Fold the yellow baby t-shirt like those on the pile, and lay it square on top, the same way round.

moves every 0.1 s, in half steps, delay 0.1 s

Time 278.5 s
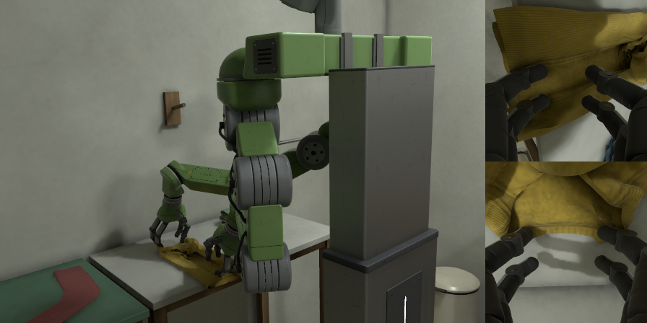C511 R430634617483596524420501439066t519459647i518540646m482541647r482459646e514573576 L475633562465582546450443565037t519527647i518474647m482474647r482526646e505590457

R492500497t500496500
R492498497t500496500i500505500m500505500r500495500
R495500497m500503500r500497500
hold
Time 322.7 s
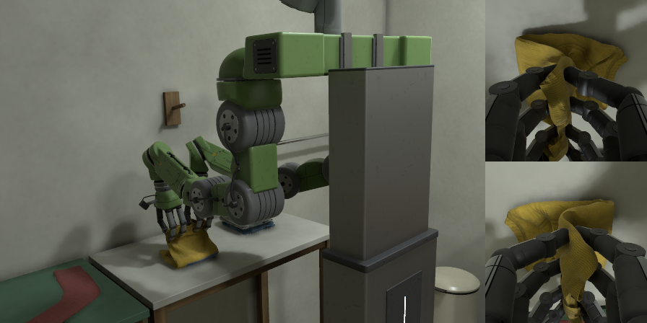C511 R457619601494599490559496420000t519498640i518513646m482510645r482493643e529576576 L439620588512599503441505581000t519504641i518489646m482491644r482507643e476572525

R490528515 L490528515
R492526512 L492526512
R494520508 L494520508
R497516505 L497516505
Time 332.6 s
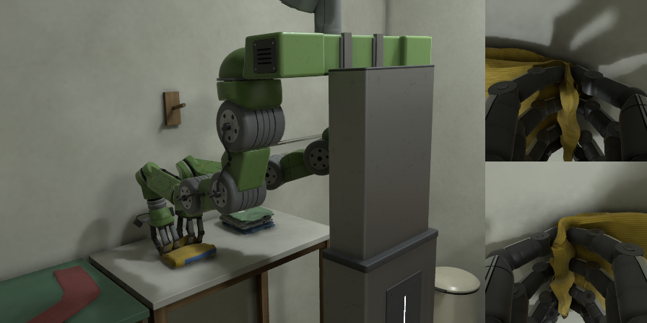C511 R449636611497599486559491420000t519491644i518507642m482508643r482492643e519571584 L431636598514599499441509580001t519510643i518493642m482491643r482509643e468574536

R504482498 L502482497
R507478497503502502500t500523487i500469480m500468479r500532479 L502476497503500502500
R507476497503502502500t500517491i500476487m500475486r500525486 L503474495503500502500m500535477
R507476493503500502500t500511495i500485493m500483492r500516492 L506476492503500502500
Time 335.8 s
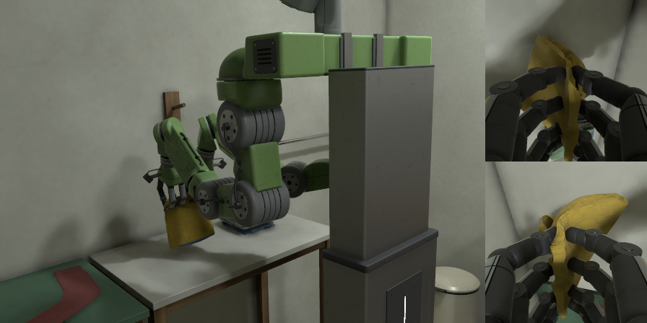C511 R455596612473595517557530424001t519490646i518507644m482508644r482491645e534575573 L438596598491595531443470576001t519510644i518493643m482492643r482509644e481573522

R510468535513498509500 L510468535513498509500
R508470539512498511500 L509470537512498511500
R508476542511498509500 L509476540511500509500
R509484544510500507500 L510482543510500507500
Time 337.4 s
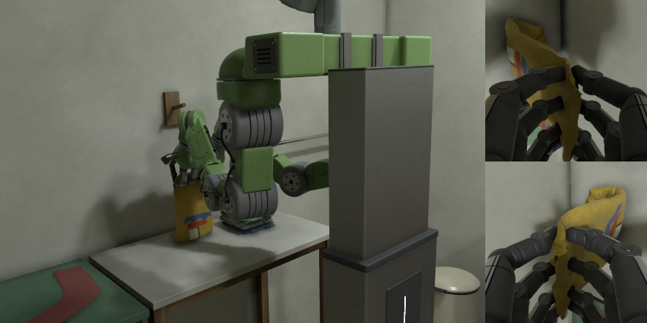C511 R460586642457583535552555435001t519490646i518507644m482507644r482491645e538577582 L442585628475583550448445565001t519510644i518493643m482493643r482510644e483572535

hold
hold
hold
R499498497 L499498497
hold
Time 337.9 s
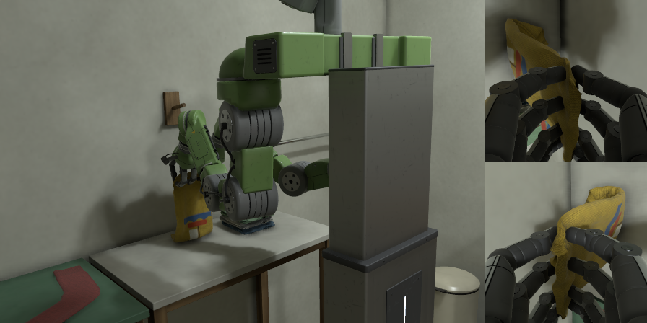C511 R459585642457583535553555435001t519490646i518507644m482507644r482491645e538577582 L442585628475583550448445565001t519510644i518493643m482493643r482510644e483572535

hold
hold
hold
R505502496 L504502493
R508506488 L508506488498500499500
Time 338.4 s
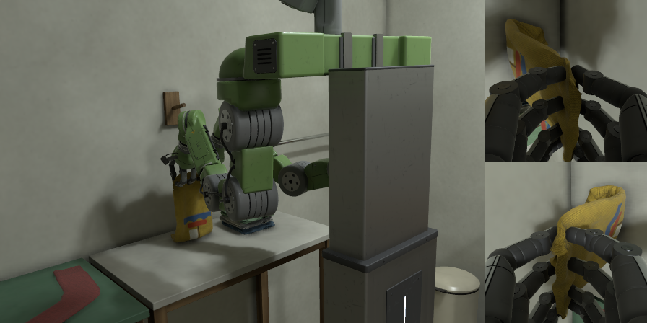C511 R459585642457583535553555435001t519490646i518507644m482507644r482491645e538577582 L442585628475583550448445565001t519510644i518493643m482493643r482510644e483572535

R513512480498500499500 L513512480
R519518472 L518516473498500499500
R523524465497500498500 L523522465497500498500
R525526459 L525526462497502498500
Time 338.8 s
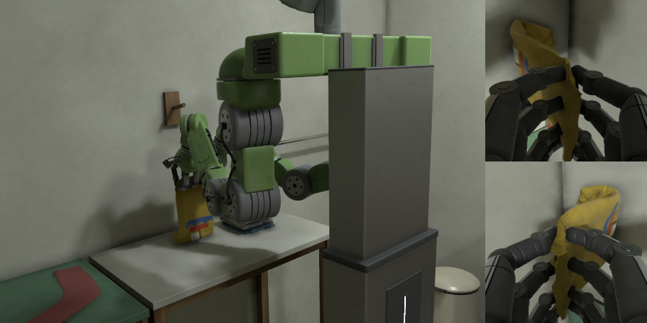C511 R462589637458584534553554434001t519490646i518507644m482507644r482491645e540579580 L445589623475584548447446566001t519510644i518493643m482493643r482510644e485574531

R526528457497500498500 L525528459497502498500
R527528460 L525528459498500496500
R527528460497502498500 L527528460498500496500
R527528460495502497500 L527528460497502498500
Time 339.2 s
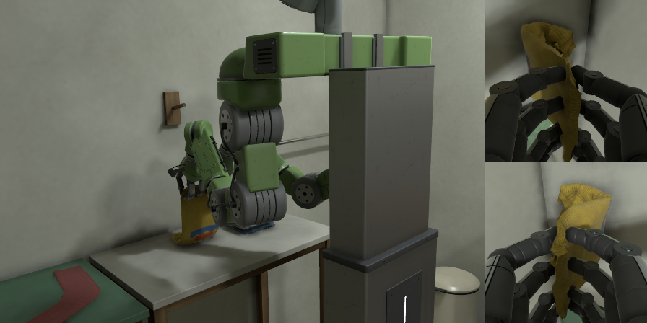C511 R468595629459585533553552433001t519490646i518507644m482507644r482491645e546584574 L450595615477585547446449567001t519510644i518493643m482493643r482510644e488579524

R527526460 L527526460495502497500
R527524460496500495500 L525524462495500497500
R528524461496500495500 L527524463495500497500
R528522461495500497500 L528524461495502497500
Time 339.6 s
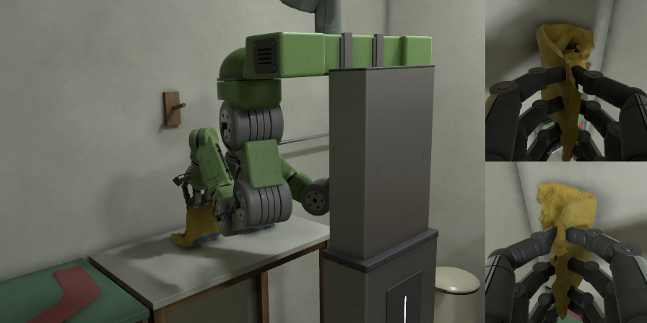C511 R473600620461587531554548431001t519490646i518507644m482508644r482491645e552588569 L456600607479587545446452569001t519510644i518493643m482493643r482510644e492582516

R528522461495500497500 L528522461495502497500
R528522461495502497500 L527522463495500497500
R528522461495502497500 L527522463495500497500
R528524461496500495500 L528522461495502497500
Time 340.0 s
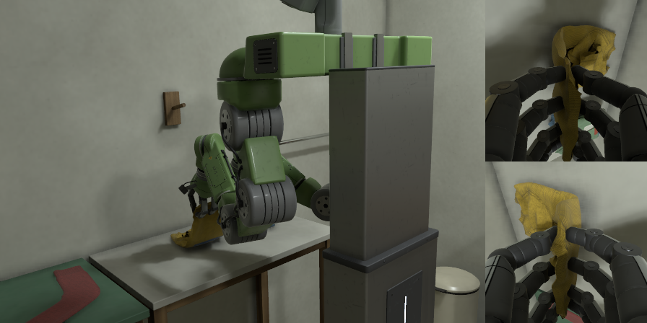C511 R479606612463589528554545429001t519490646i518507644m482508644r482491645e558591564 L461605599482589542445455571001t519510644i518493643m482492643r482510644e495585509

R527522463496500495500 L528520461495502497500
R527520463495502497500 L527520463493500496500
R528516466493502496500 L528516466494500494500
R528514466493500496500 L527514467494502494500e509506475
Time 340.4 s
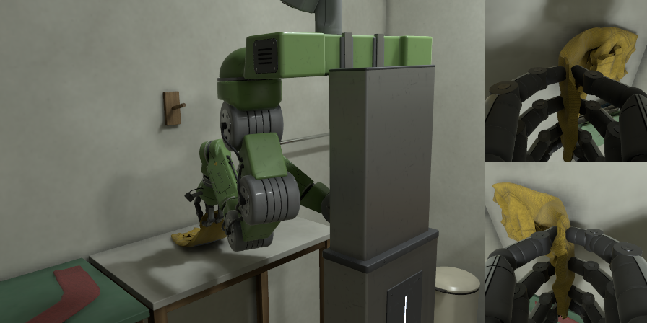C511 R485610604466591525555541427001t519490646i518507644m482508644r482491645e565593560 L467610591485591538444460573001t519510644i518493643m482492643r482510644e498586501

R527510467493500496500 L527510467493502496500e507506478
R527510467494500494500 L525510466493500496500
R526508469494500494500 L526508469493500496500
R527510467493500496500 L526508469493500496500
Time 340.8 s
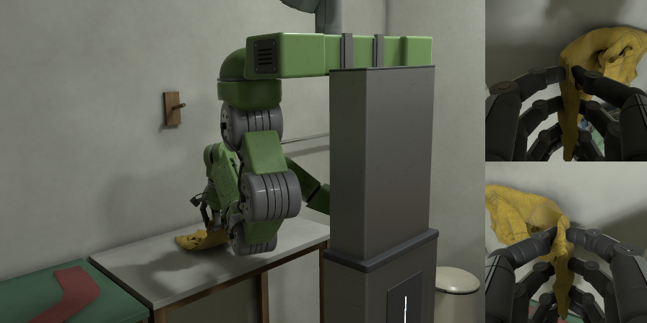C511 R490613597469593521556536426001t519490646i518507644m482508644r482491645e570593557 L473613584488593535444465575001t519510644i518493643m482492643r482510644e500587496

R527508467493500496500 L526508469493500496500
R527508467493500496500 L527510467494500494500
R524508471493500496500 L524508471495502497500
R519506474495500497500 L519506474495502497500m500534476
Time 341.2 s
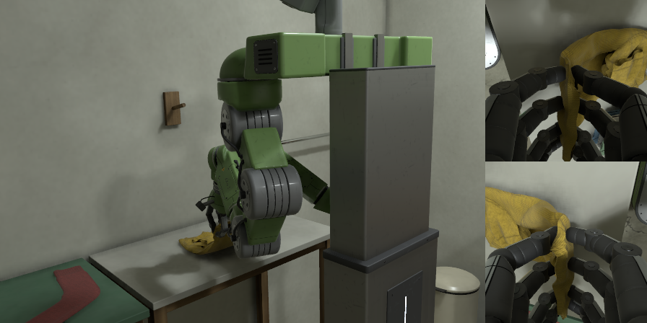C511 R496615591472595517557530424001t519490646i518507644m482508645r482491645e575593555 L478615577491595531443470576001t519510644i518493643m482492643r482509644e501586490

R514504483498500496500 L514504483
R509504489 L509502489497500498500
R504502493498500499500 L504502493
hold
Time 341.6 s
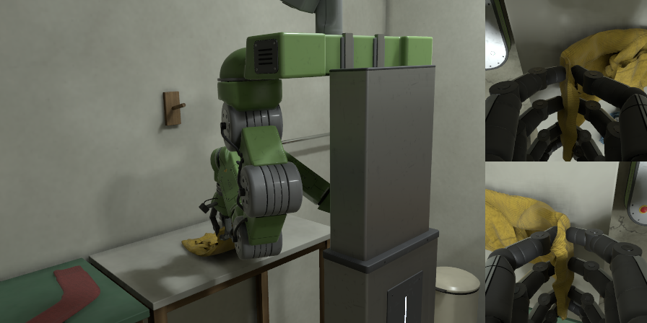C511 R498616587474595515558528423001t519490646i518507644m482508645r482491645e577593553 L481616574493596529443473577001t519510644i518493643m482492643r482509644e502586487

hold
hold
hold
R496494507498502499500 L496494507498500499500
R488488514495502497500 L488488514495500497500
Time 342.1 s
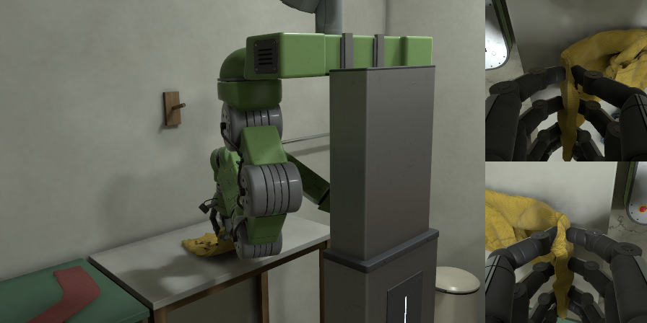C511 R498616587474596515558527423001t519490646i518507644m482508645r482491645e578593553 L481616574493596528443473577001t519510644i518493643m482492643r482509644e502585487

R482482524492502494500i500484493 L482482524494502494500
R477476528491502492500 L476478529493502493500
R474474531491502492500 L473476530490502493500
R474474531490504493500 L474474531490502493500
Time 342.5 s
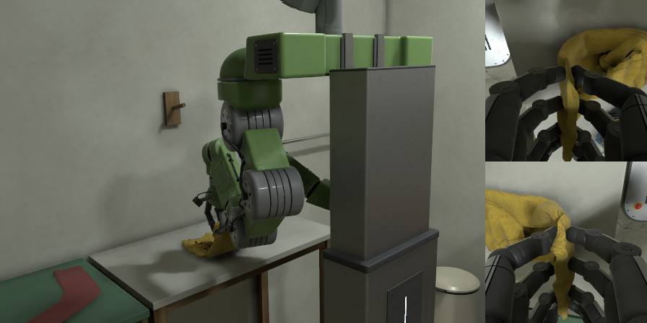C511 R494612592479597509558520421001t519490646i518507644m482508645r482491645e570589557 L476612579497597523442480579001t519510644i518493643m482492643r482509644e500582496

R477478531492504494500r500518492 L474478531490504493500
R477482531490504493500 L473482533490504493500
R477486531490504493500 L475486534490504493500
R476490532490504493500m500482491r500518491 L477490535490504493500
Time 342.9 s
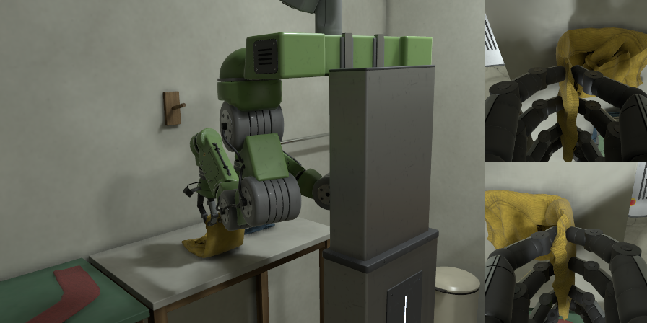C511 R489608599485599502556511418001t519490646i518507644m482508645r482492645e560582563 L471608586503599515444489582001t519510644i518493643m482492643r482509644e495576508

R478492533490504493500 L476492537492504494500
R479494534492504494500 L476494537492502494500
R479498532493502496500 L477498535492502494500
R479502532493502496500 L478500533493504496500
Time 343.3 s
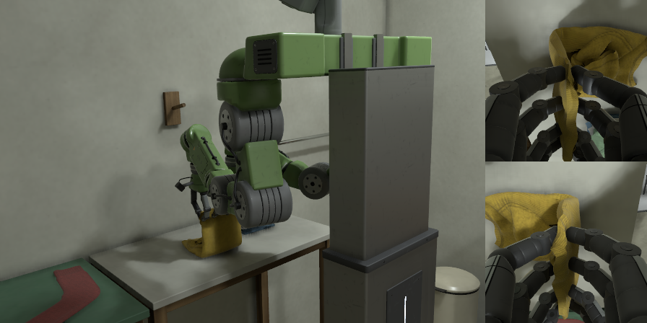C511 R484607606489599496554502416001t519490646i518507644m482508645r482492645e551576570 L465607594508599508445498584001t519510644i518493643m482492643r482509644e489570520

R482506531495504497500 L479506532497504498500
R482510531 L482510531498502499500
R482512531500502500500 L482512531498502499500
R482514531498502499500t500515493i500482491m500480490r500520490 L481512533
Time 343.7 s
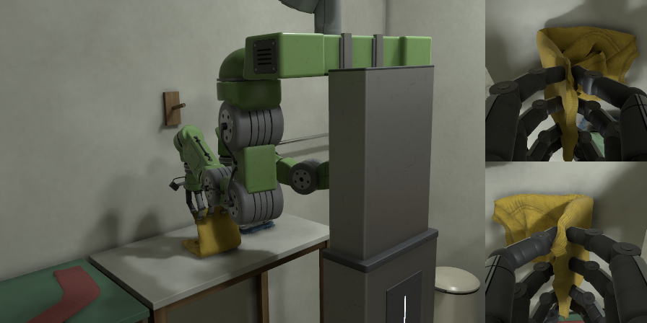C511 R479609613492599492553498415001t519490646i518507644m482508645r482492645e545574576 L461609601511599504447502585001t519510644i518493643m482492644r482509644e484567529

R483516529498502499500t500513494i500484492m500482491r500518491 L482518531500502500500
R483520529t500515493i500482491m500480490r500520490 L482522531
R484526528t500514494i500483492m500481491r500518491 L483526529
R484530528t500515493i500482491m500480490r500520490 L484530528
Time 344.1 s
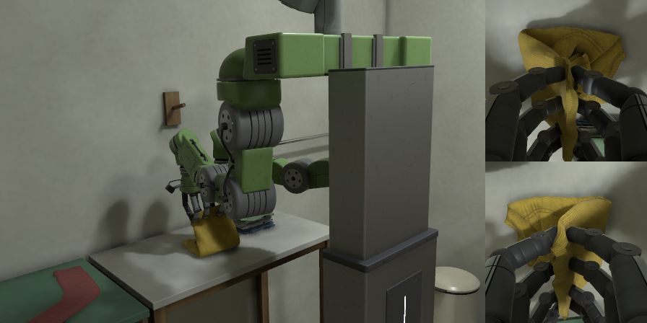C511 R475613620493599491552496415001t519490646i518507644m482508645r482492645e540574581 L457613608512599503448504585001t519510644i518493643m482492644r482509644e481566537

R486534524t500518490i500477487m500475486r500524486 L484532523500500500500
R488534521t500521488i500473484m500471483r500528483 L487534520
R491536518t500524486i500469480m500468479r500532479 L489534517
R490534515t500526484i500466477m500465476r500535476 L491534513
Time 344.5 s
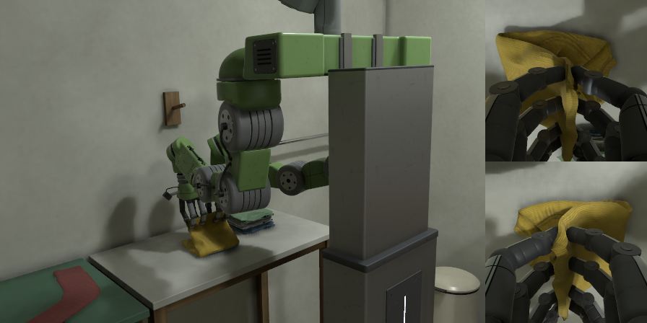C511 R472621625493599491552496415001t519491646i518507644m482508645r482492645e537577585 L453621614512599502448504585001t519510644i518493643m482492644r482509644e478568542

R493528510t500529481i500463473m500461472r500538472 L493528510
R497520508 L496520507
Rt500524486i500469480m500468479r500532479 L498508503
Rt500518491i500477488m500475487r500525487 L500500500
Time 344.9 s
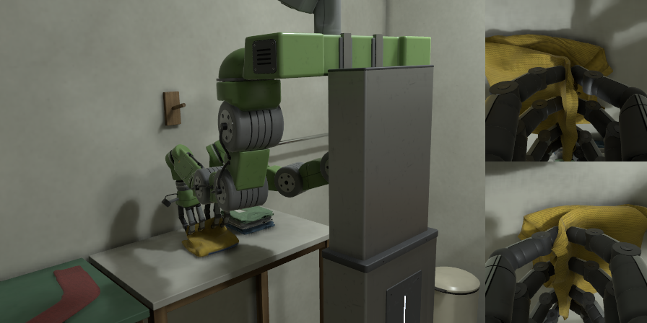C511 R471626628493599491552496415000t519491646i518507644m482508645r482492645e535578586 L452627616512599502448504585001t519510644i518493643m482492644r482509644e477569544

R501498498t500513494i500483492m500482491r500518491
hold
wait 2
Rm500482491r500518491 L501500498r500464476
R498500499t500509496i500489495m500488494r500512494 L500502500t499481491i500525486m500526485r500472485
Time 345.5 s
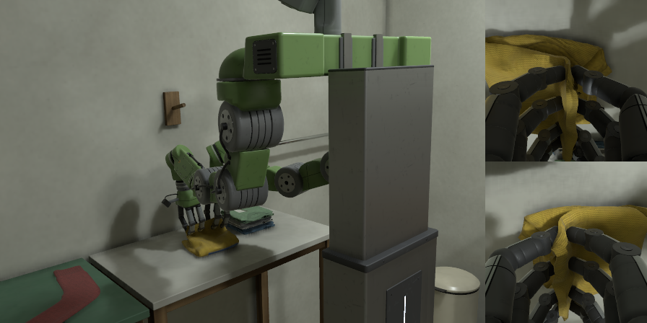C511 R471627628492599492552497415001t519490646i518507645m482508645r482492645e535579586 L452626616512599503448504585001t519510644i518493643m482492644r482509644e477570544

R497502501t500500499i500500499m500499499r500501499 L498502499t499495499i500507498m500508497r500491497
R497504501499500502500t500494500i500508502m500508501r500493501 L497504501t500505502i500492503m500493502r500506502
R497504501t500493500i500510502m500509501r500492501 L497504501t500506502i500490503m500491502r500508502
R497504501t500495501m500507502r500493502 L497504501502498501500t500507502i500489503m500490503r500509502
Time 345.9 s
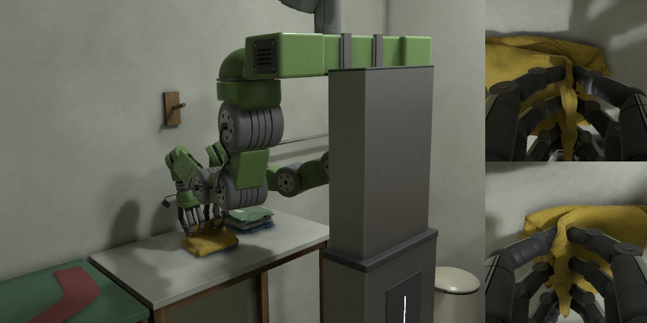C511 R470627628492599491552497415004t519489646i518509645m482509645r482490645e535579587 L451627617512599503448504585004t518512645i518492644m482491645r482510645e476570545

R497504501t500493501i500508501m500508501r500492501 L497502501t500509501i500488502m500489502r500511502
R497502501498498499500t500490500i500511500m500511500r500489500 L497502501t500512500i500488500m500488500r500512500
R498500503t500490500i500511500m500511500r500489500 L499500502498500499500i500491500m500491500
R497500505 L499498502t500505500
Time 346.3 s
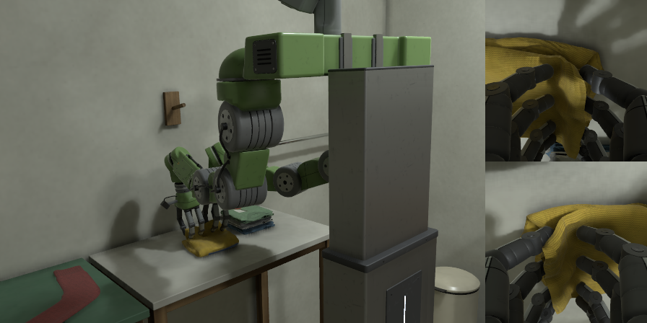C511 R469628629492599490552496415026t519479647i518520647m482520647r482480647e534578587 L450628617511599503447503585029t518523647i518478647m482478647r482522647e476570545

R498500503t500497500 L498498503500498500500
R498498503500498500500i500501500 L499500502500498500500m500499500
R498498503 L499498502
R498498503t500497500i500503500m500503500r500497500 L498498503t500502500i500497500m500497500r500503501
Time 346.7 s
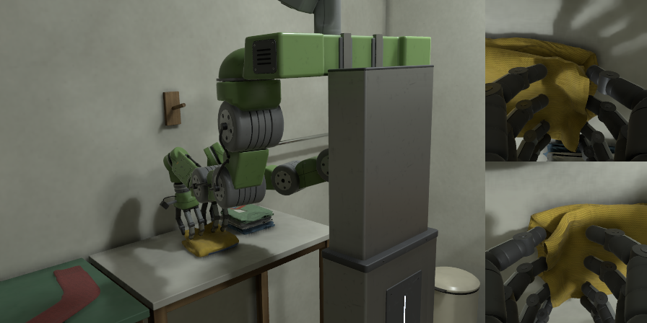C511 R468629630493599490553495415040t519472646i518528646m482527647r482472647e533577588 L450629618512599503447504584039t518528647i518473647m482473647r482528646e475569546

R498498503498500499500t500492500i500508500m500508500r500492500 L498500503498498499500t500508500i500492500m500492500r500508501
R498498503t500487500i500513500m500514500r500487500 L498498503t500513500i500486500m500487500r500513500
R498498503498498499500t500487500i500513500m500513500r500487500 L499498502t500513500i500486500m500487500r500513500
R498500503 L499500502
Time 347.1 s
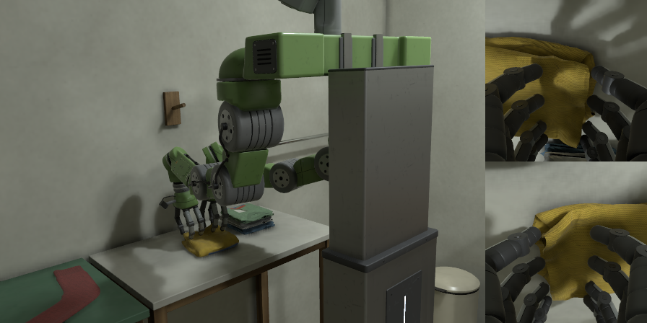C511 R467629631493599489553494416054t519465647i518535647m482535647r482466647e532576590 L449629619512599502446505584053t518535647i518466647m482466647r482534647e474567548

R498498503 L499498502498500499500
R499500502 L498498503
R498500503498500499500m500501500 L496500502498498499500
R498500503 L497500501
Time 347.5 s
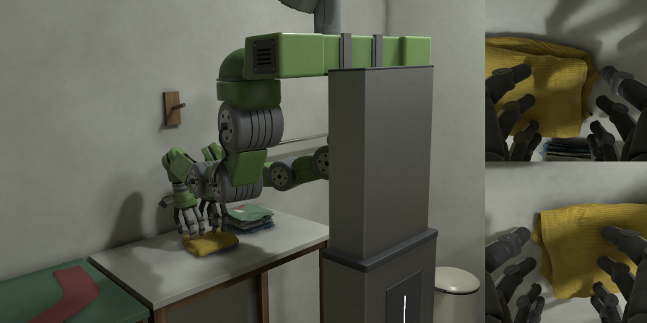C511 R467629632494599488554494416071t519456646i518543647m482543647r482457647e531575591 L448629620513599501446506584071t518543647i518456647m482457647r482543647e473566549

R498498503498498499500 L499500502
R498498503 L498498503500500500500
R498498503 L499498502498500499500
R498500503 L497500501
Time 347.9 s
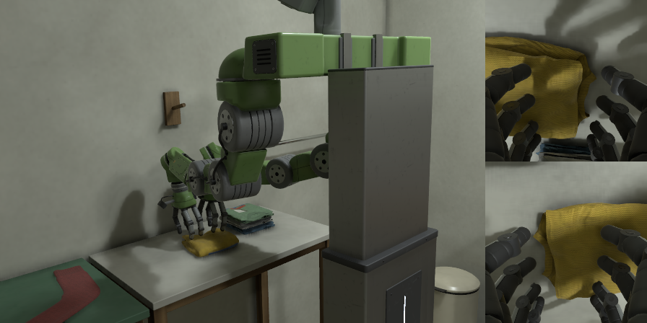C511 R466629633495599487555492417071t519456646i518543647m482543647r482457647e529573593 L447629621514599500445507583071t518543647i518456647m482457647r482543647e473565551

R499498502498500499500 L499498502
R499498502 L500498500500498500500
hold
L501498498500500500500
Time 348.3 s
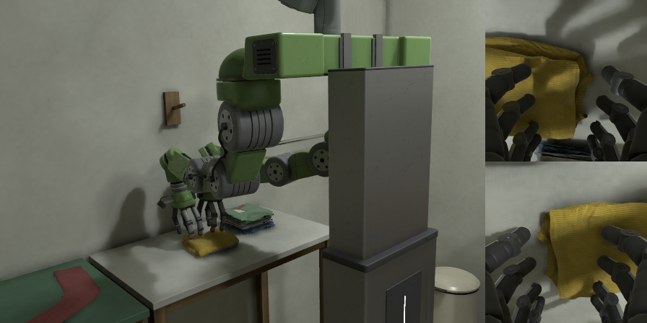C511 R465629634496599486555491417071t519456646i518543647m482543647r482457647e528571594 L447629622514599500445508583071t518543647i518456647m482457647r482543647e472564552

hold
hold
R504508498502500501500 L502508497
R505518496503498502500 L502516497502500501500
